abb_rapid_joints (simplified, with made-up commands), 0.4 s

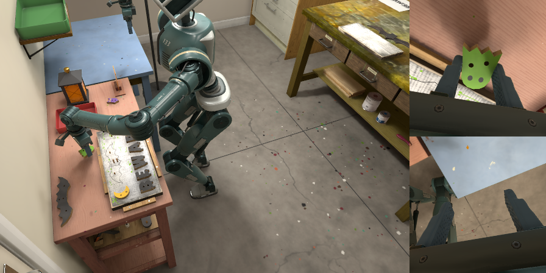R joints 19 127 -17 128 -58 74 -158, 285 -389 228, 0 0 -100, -1 -100 0, 70. L joints 82 49 -92 82 -94 81 -115, 525 302 48, 1 -1 -100, 52 -85 1, 40. Torso joints 317. Base. Camera 190 1178 1027, -14 -65 -74, -98 20 1
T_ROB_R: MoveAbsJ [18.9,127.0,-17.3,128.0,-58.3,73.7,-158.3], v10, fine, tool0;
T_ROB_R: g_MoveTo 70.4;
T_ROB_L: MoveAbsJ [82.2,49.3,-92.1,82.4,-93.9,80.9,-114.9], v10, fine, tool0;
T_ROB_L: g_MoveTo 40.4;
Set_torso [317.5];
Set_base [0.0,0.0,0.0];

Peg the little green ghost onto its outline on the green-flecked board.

T_ROB_R: MoveAbsJ [18.9,127.0,-17.3,128.1,-58.4,73.6,-158.2], v10, fine, tool0;
T_ROB_L: MoveAbsJ [84.1,50.3,-92.4,88.8,-93.3,83.2,-76.2], v80, fine, tool0;
T_ROB_L: g_MoveTo 30.4;
Set_base [0.0,-0.1,0.0];
